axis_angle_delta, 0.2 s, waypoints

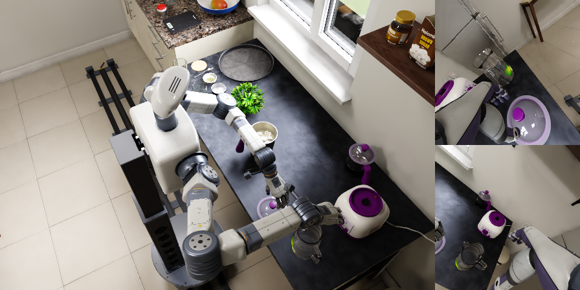R 372 -502 1187, 0 0 -100, 100 0 0, 96, tips 15 -12 123, 21 106 124, 4 106 125, -13 107 122, -28 104 102. L 385 -237 890, 0 0 -100, -10 100 0, 65, tips 15 -7 124, 21 -86 126, 4 -87 125, -12 -87 122, -28 -89 109. Base. Camera -127 -844 2359, 24 55 -80, 89 -46 -5

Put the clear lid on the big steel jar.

right position: 0.0 0.0 0.0
left position: -0.2 -0.1 -0.9; rotation: -0.58 -0.30 -0.75 0.7; gripper: 6.5; thumb: 0.0 0.0 0.0; index: 0.0 0.0 0.0; middle: 0.0 0.0 0.0; ring: 0.0 -0.1 0.0; little: 0.0 0.0 0.0
